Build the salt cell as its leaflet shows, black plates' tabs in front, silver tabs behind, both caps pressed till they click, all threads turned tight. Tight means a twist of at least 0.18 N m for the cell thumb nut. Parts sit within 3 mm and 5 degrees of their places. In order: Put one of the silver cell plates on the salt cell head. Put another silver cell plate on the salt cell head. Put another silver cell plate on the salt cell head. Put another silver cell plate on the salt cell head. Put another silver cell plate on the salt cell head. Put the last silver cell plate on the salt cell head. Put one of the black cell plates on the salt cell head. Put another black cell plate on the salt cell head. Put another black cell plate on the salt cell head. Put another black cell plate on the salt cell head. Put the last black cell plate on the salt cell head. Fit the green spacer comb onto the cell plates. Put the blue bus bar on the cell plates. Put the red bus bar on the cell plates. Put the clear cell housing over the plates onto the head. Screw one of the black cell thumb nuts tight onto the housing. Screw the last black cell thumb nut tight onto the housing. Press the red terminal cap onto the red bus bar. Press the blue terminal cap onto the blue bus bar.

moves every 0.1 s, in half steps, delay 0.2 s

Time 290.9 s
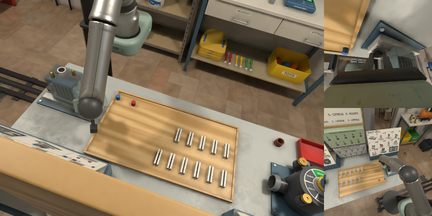C554 R444675377483573566403500475025e466575408

R502502502500522502500
hold
hold
R500500500500500500500
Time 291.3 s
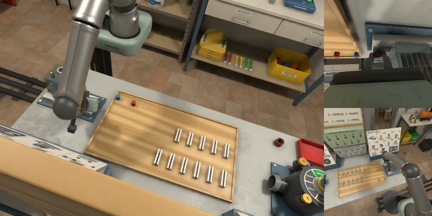C554 R444675377508573568401500511025e458577407

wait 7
R500500500500500500511
hold
hold
hold
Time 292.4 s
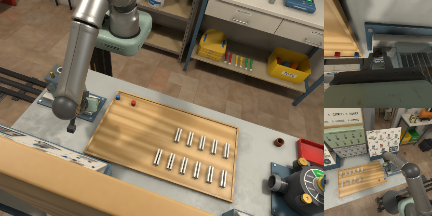C554 R444675377508573568401500511036e458577407

R500500500500498500500
R500500502500484502500
R498500502500462502500
R498500502500434500500
R496500499500408500500
